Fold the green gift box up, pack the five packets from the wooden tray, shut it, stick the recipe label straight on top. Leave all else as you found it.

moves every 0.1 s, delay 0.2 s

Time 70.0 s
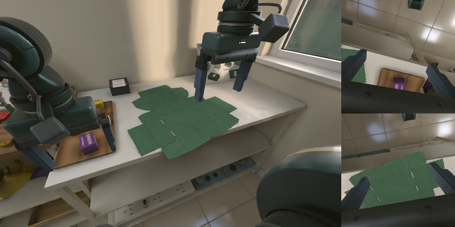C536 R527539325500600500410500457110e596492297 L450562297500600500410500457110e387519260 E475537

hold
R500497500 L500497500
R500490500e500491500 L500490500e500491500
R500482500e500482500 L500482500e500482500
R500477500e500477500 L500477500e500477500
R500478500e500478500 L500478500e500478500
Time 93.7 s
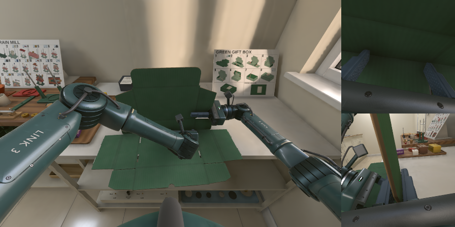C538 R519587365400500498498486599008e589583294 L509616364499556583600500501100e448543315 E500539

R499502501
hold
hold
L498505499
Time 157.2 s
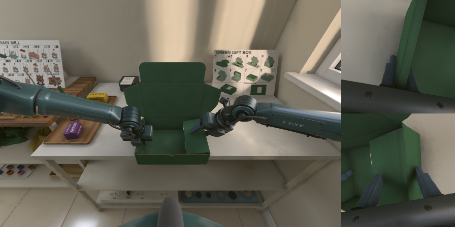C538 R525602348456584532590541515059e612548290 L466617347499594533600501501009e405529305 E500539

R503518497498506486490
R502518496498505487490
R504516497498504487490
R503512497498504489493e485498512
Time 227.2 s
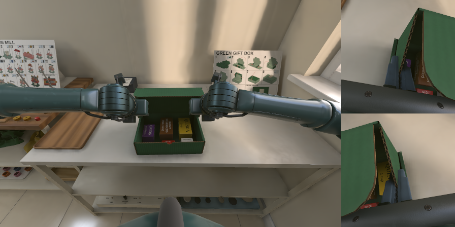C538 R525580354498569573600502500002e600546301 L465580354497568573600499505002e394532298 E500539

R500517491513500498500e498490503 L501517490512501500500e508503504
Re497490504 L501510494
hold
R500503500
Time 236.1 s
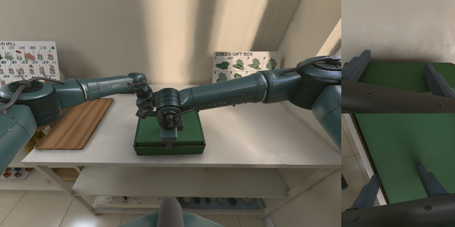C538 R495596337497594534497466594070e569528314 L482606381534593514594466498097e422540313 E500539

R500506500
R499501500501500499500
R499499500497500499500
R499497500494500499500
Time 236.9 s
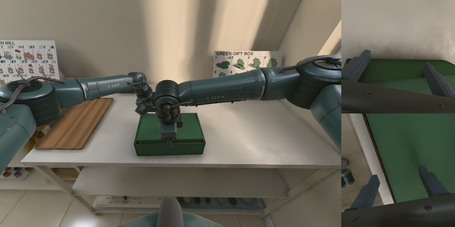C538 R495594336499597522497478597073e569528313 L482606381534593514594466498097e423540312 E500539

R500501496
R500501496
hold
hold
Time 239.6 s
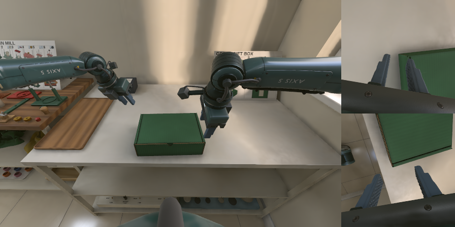C538 R531577333499598522497478598060e603522297 L447581373524589537595487470026e389524292 E500539

R547486500e529500468 L464479479512510509500
R530491500e517501480 L478486487508506506500
R510497500e505499493 L492496495
Re498498501 L499501500
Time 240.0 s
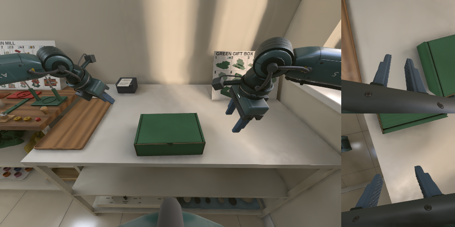C538 R549572333498598521497479598060e615523285 L433572365519584550590505457026e377523278 E500539

hold
hold
R500500500
B500501497
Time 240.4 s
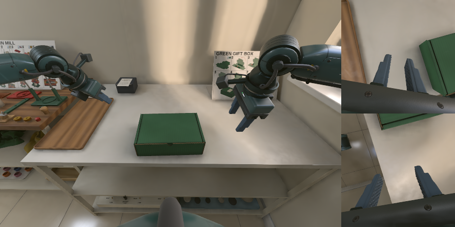C538 R549572333499598521497479598060e615523285 L432572364519585550590505458026e377523277 E500539

B500503488
B500506475
B500510461
B500513450
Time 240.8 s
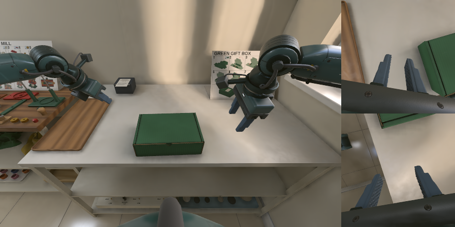C538 R549572333499598521497479598060e615523286 L433573364519585550590505458026e377523276 E500539

B500515440
B500517433
B501519427
B501519424
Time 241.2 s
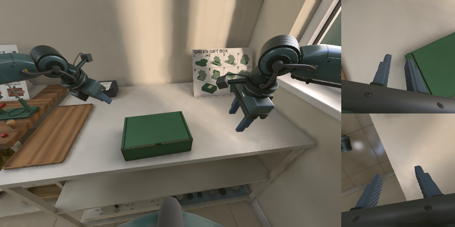C538 R549572333499598521497479598060e614523288 L433573364519585550590505458026e377523274 E500539

B501519423
B501518426
B500518430
B500516437
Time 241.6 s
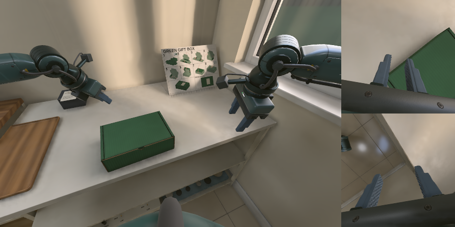C538 R549572333499598521497479598060e614523288 L433573364519585550590505458026e376523274 E500539

B500514446
B501511457
B500507469
B500504482
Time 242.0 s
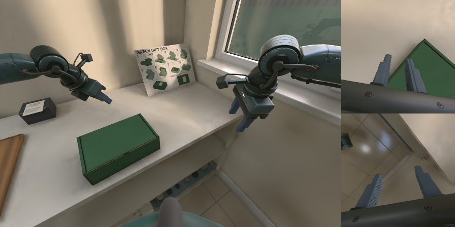C538 R549572333499598521497479598060e615523286 L433573364519585550590505458026e377523276 E500539

hold
hold
hold
hold
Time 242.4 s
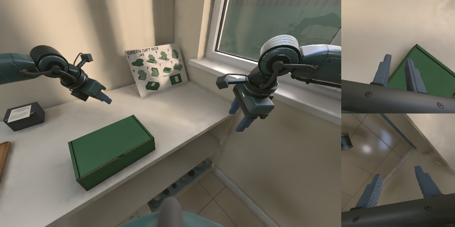C538 R549572333499598521497479598060e615523284 L433573364519585550590505458026e377523278 E500539

L473503499501502507508
L446507498502503514500
L435508497502504516500
L435508497501504517500
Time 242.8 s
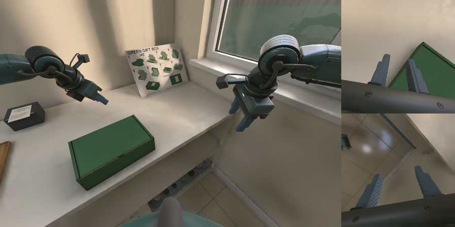C538 R549572333499598521497479598060e615523284 L425573364514585550589511456034e376524276 E500539

L435508497502503517500e489505478
L436508497502503517500
L436507497502504517500
L436507497501504517500
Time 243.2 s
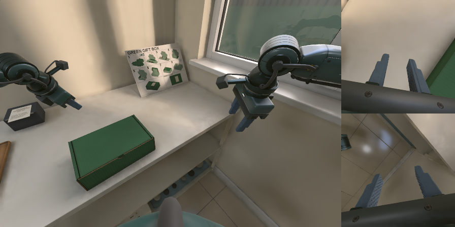C538 R549572333499598521497479598060e615523285 L394577362494585552580536452034e369528264 E500539

L436507497502504517500
L436507497502504517500
L436507497502503517500
L436506497502503517500
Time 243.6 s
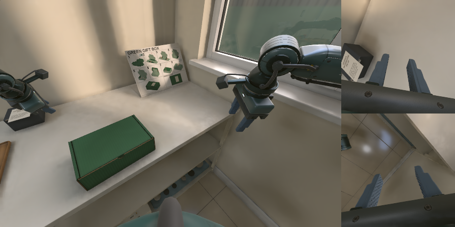C538 R549572333499598521497479598060e615523285 L367580360476580555565555448034e366533257 E500539

L436506498502504517500
L439509498502504517500
L451523500502503513500
L466535503501502508500
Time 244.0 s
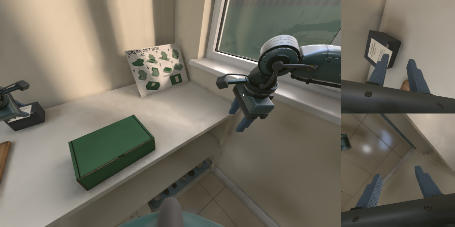C538 R549572333499598521497479598060e615523285 L339584359460571559546571446034e365536252 E500539

L483526503501501504500
L496510502
hold
hold
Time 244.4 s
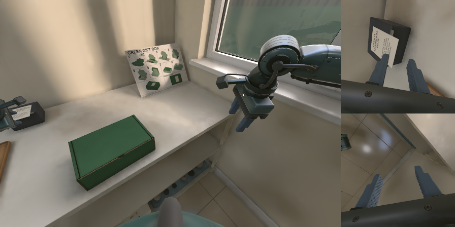C538 R549572333499598521497479598060e615523284 L330593359456567560539575446034e365538255 E500539

hold
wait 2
L501499501
hold
hold
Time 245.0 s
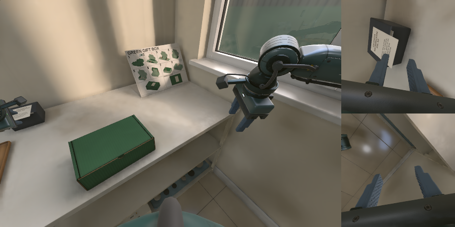C538 R549572333499598521497479598060e615523285 L330593360456567560539575446034e365538255 E500539

hold
L488509510
L477517519499501500500
L477515522
L483508519
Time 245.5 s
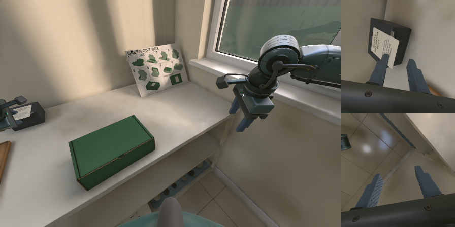C538 R549572333499598521497479598060e615523285 L327595363456567560539575446034e367538261 E500539

L491502511
hold
L500500500
L500500500501500500466
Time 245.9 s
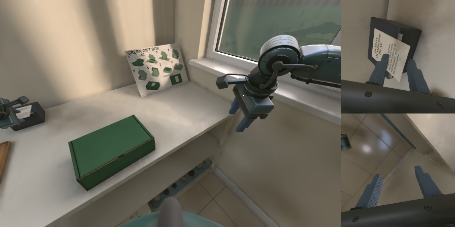C538 R549572333499598521497479598060e615523284 L321599369457567560539574445034e370539269 E500539

hold
L500501500500500500500
L500500500
hold
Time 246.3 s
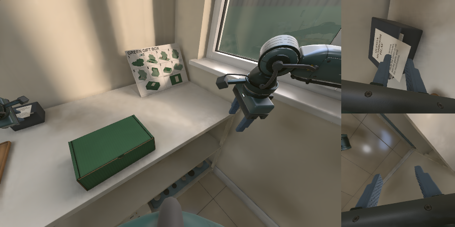C538 R549572333499598521497479598060e615523285 L321599369457567560539574446018e370539269 E500539

hold
hold
hold
hold
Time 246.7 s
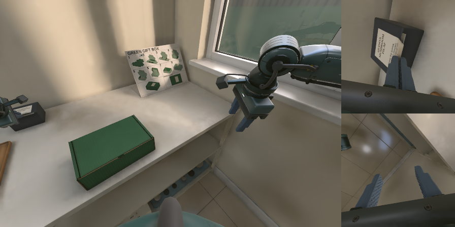C538 R549572333499598521497479598060e615523285 L321596369456566561539575447002e369539268 E500539

L499501502
L498493503
L498485504
L496475506
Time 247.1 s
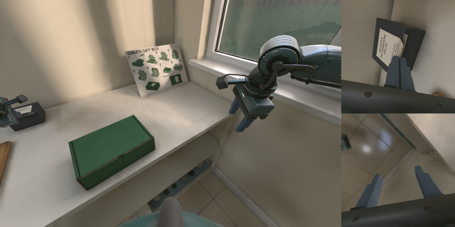C538 R549572333499598521497479598060e615523285 L321595369456566561538575447000e370538268 E500539

L494472509e505490508
L494471509
L494466509
L495467508
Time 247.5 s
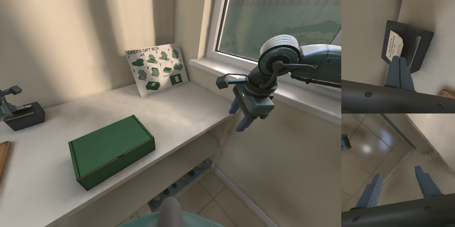C538 R549572333499598521497479598060e615523284 L319585372457567561539574446000e371535271 E500539

L497479505
L499492502
hold
hold
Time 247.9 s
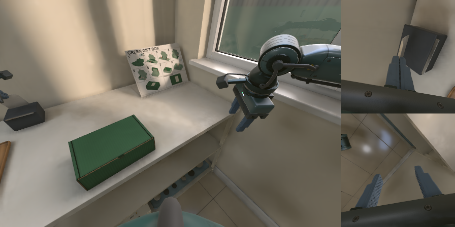C538 R549572333499598521497479598060e615523285 L317575374457567561539574446000e373532274 E500539

hold
hold
L499501499
hold
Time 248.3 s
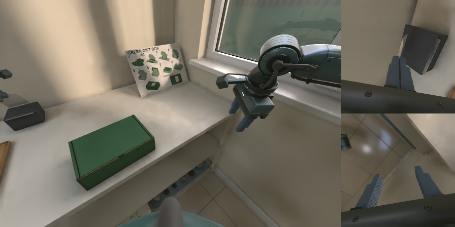C538 R549572333499598521497479598060e615523284 L317574374457567561539575446000e373532274 E500539

L499501499
hold
hold
hold
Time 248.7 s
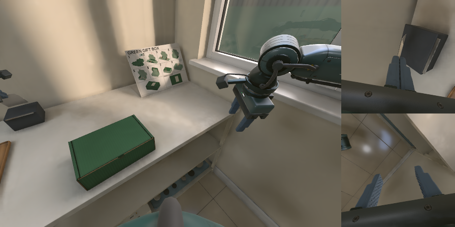C538 R549572333499598521497479598060e615523285 L317575374457567561539574446000e373532273 E500539

L524497499
L549494498500499500500
L561491498
L562491498500499500500
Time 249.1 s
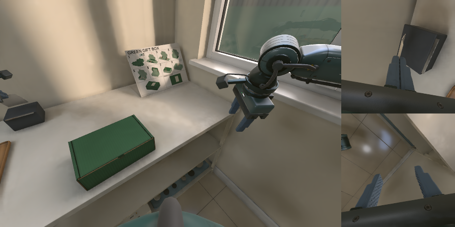C538 R550572333499598521497479598060e615523284 L324574374457567560539574446000e371531269 E500539

L562492498
L562492497500499500500e502491502
L562493494e503490504
L562495492500499500500e504491506
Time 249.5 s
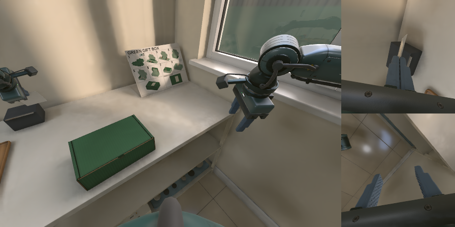C538 R549572333499598521497479598060e615523284 L350571373456567560540575446000e370528266 E500539

L561497489
L561497487499499500500
L560498483
L559500481e510489514
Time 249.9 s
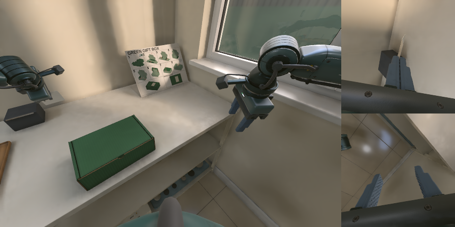C538 R549572333499598521497479598060e615523285 L373569370455566560540575447000e371526268 E500539

L558501478
L557501475500499500500
L556503473
L556504472e519488523
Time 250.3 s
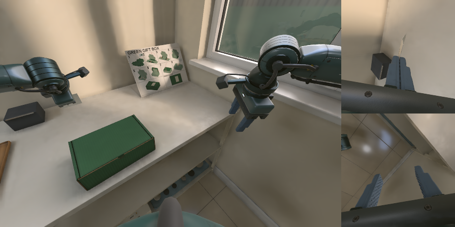C538 R549572333499598521497479598060e615523285 L398568362454567559540575447000e375521274 E500539

L555504471e525486526
L555504470e530487529
L554505470499499499500e535489531
L552507471e539492531
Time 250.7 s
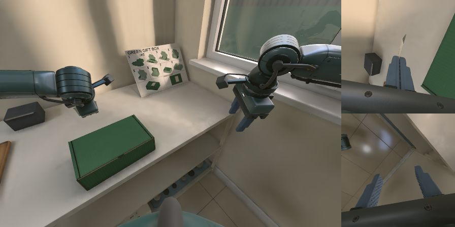C538 R549572333499598521497479598060e615523285 L422569351454566559541575448000e383517284 E500539

L538513478
L521519487
L510521491
L509521490
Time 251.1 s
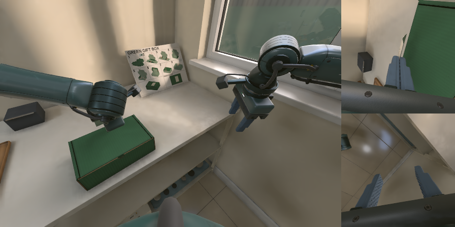C538 R549572333499598521497479598060e615523285 L443572339454567558541575448000e398514296 E500539

L510521488
L509520488
L508521489
L507522491
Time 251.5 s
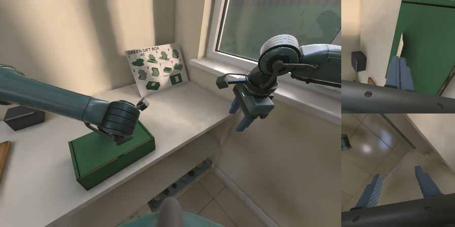C538 R549572333499598521497479598060e615523285 L448581335454567558542574448000e403518301 E500539

L506522493
L504521495
L502514497
L501505498500500500513
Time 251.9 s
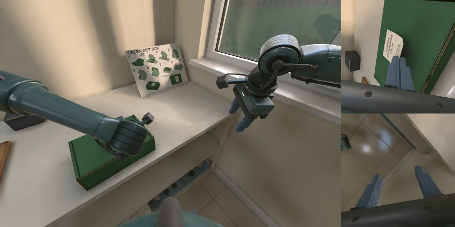C538 R549572333499598521497479598060e615523284 L451591330454567558541574448000e409525306 E500539

hold
hold
hold
hold
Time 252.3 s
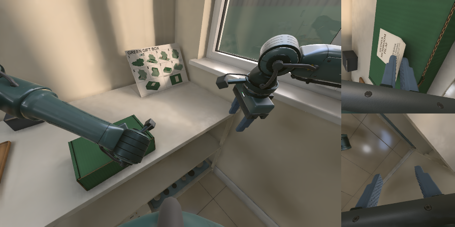C538 R549572333499598521497479598060e615523285 L451594330454566559541575448013e410526307 E500539

hold
hold
hold
L500499501
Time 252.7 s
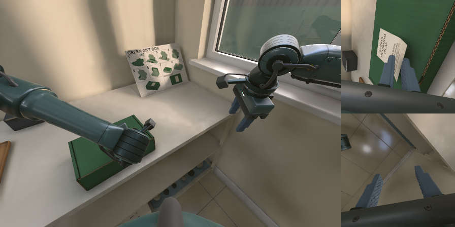C538 R549572333499598521497479598060e615523284 L451594330454567558541575448013e409526307 E500539

hold
hold
hold
L507499492e512491503
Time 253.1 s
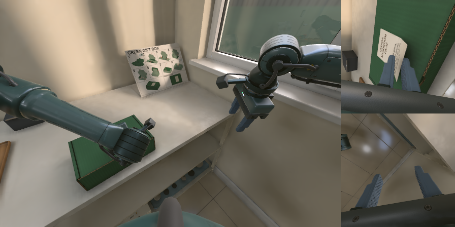C538 R549572333499598521497479598060e615523284 L451593330454567558541575448013e409526306 E500539

L512497485498500499487e518484504
L508490489491500494500e495481493
L499486500485500488500
L489498513484500486500
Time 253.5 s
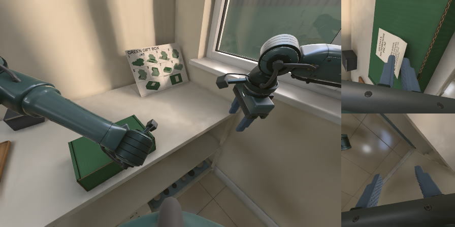C538 R549571333499598521497479598060e615523284 L454593327454567558542574447011e413522307 E500539

L485513520486500489500
L489522515491500494500
L496522505
L500514500
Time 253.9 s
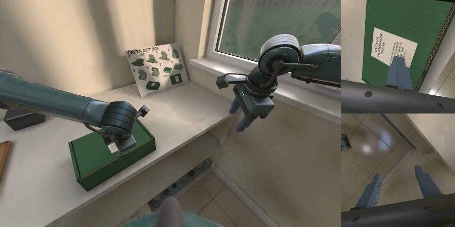C538 R549571333499598521497479598060e615523284 L450593332468586540554551433000e398522299 E500539

hold
hold
L500504500
L500506500
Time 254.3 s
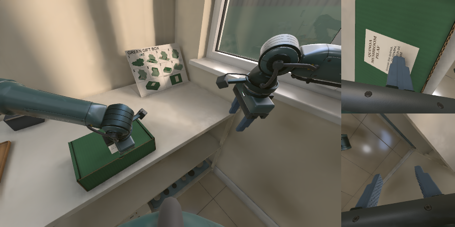C538 R549571333499598521497479598060e615523285 L450598332469586539554550432000e398524300 E500539

L500507500
L500505500
L499499501
L496492505
L488491516
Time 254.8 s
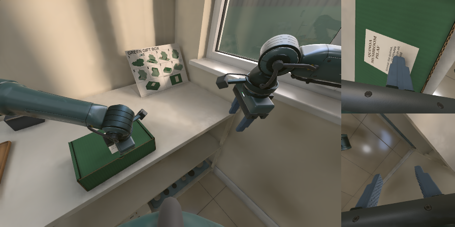C538 R549571333499598521497479598060e615523285 L450598332468586540554551433000e398525300 E500539

L481497524
L485508519
L493515509
L498511502
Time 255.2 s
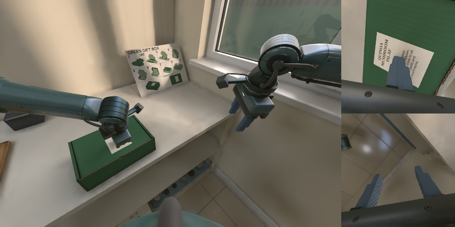C538 R549571333499598521497479598060e615523285 L445596338469587539554550432000e394524297 E500539

L499507502
L498500503e500495499
L495493506
L487492517
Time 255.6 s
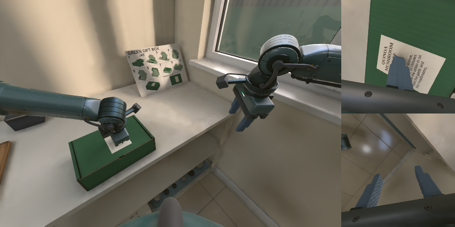C538 R549571333499598521497479598060e615523285 L443598340468586540554551432000e394526297 E500539

L482497524
L486506519
L493512509
L498510503
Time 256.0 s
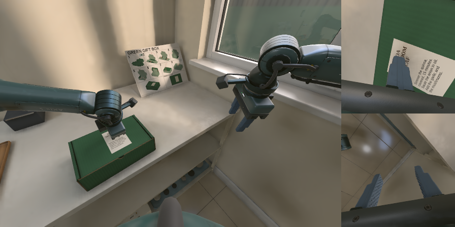C538 R549572333499598521497479598060e615523285 L439596346469587539554550432000e392524295 E500539

hold
hold
L496484494499500499540
L491463486498500499540
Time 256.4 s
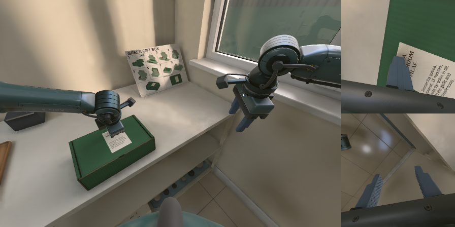C538 R549572333499598521497479598060e615523285 L437598349468586540554551433000e391526295 E500539

L476459478498500498540
L460472471496500497540
L450482468495500497540e459505445
L449485468496500497532e463511441
